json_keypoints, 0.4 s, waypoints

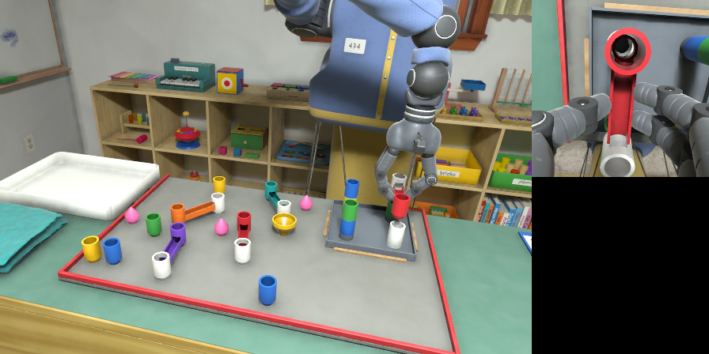R 505 179 127, 1 -3 -100, 21 -98 3, 18, tips 0 -20 176, 15 21 177, -15 20 178. Base. Camera 1354 229 548, -81 -38 -44, -44 90 3
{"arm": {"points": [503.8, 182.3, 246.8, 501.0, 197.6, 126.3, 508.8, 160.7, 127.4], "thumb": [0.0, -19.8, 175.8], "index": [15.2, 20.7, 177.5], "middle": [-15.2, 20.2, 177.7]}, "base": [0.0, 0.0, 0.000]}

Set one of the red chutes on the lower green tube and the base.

{"arm": {"points": [504.9, 184.9, 238.8, 503.6, 193.1, 118.5, 508.1, 170.6, 119.2], "thumb": [0.0, 4.7, 164.4], "index": [15.2, 2.0, 169.9], "middle": [-15.2, 0.5, 170.0]}, "base": [-0.1, 0.6, 0.000]}
